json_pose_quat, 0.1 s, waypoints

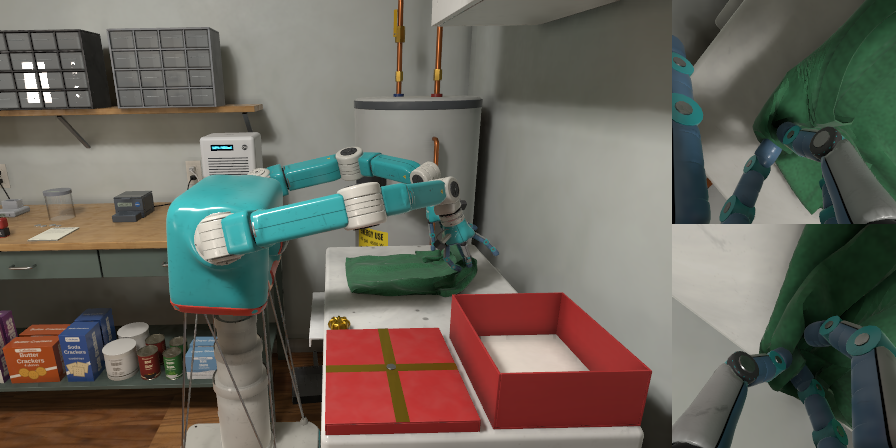R 661 -103 76, 38 1 -93, -1 100 0, 0, tips 0 -2 122, 28 0 123, 0 12 123, -76 0 122. L 658 90 79, 38 0 -92, 1 -100 1, 1, tips 0 3 123, 83 0 119, 0 -12 123, -56 0 130. Base. Camera 306 -1214 529, 0 96 -29, 100 -1 -2
{"right": {"position": [0.661, -0.103, 0.076], "rotation": [0.192, -0.005, 0.981, 0.002], "gripper": 0.000, "thumb": [0.000, -0.002, 0.122], "index": [0.028, 0.000, 0.123], "middle": [0.000, 0.012, 0.123], "ring": [-0.076, 0.000, 0.122]}, "left": {"position": [0.658, 0.090, 0.079], "rotation": [0.004, 0.981, 0.005, 0.196], "gripper": 0.001, "thumb": [0.000, 0.003, 0.123], "index": [0.083, 0.000, 0.119], "middle": [0.000, -0.012, 0.123], "ring": [-0.056, 0.000, 0.130]}, "base": [0.000, 0.000, 0.000]}

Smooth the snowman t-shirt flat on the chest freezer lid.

{"right": {"position": [0.691, -0.103, 0.071], "rotation": [0.191, -0.004, 0.981, 0.001], "thumb": [0.000, 0.032, 0.087], "index": [0.028, 0.000, 0.124], "middle": [0.000, -0.034, 0.070]}, "left": {"position": [0.688, 0.090, 0.074], "rotation": [0.004, 0.981, 0.006, 0.196], "gripper": 0.000, "thumb": [0.000, -0.032, 0.087], "index": [0.084, 0.000, 0.117], "middle": [0.000, 0.032, 0.071], "ring": [-0.061, 0.000, 0.129]}, "base": [-0.001, 0.000, 0.000]}
